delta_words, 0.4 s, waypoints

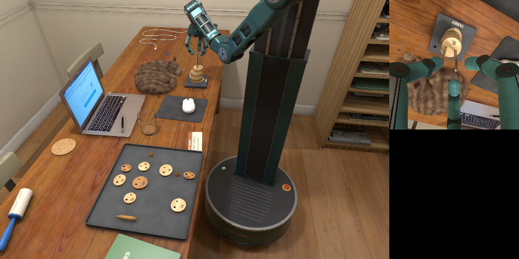R 2 634 1313, 0 100 1, -27 1 -96, 36, tips 0 -27 152, 23 13 151, -22 13 151. Base. Camera 827, -1 67 75, 100 2 0

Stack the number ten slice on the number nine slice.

R left 30 up 23 near 90 ccw 7 close 1t500500501i501500501m498501501 B500500500
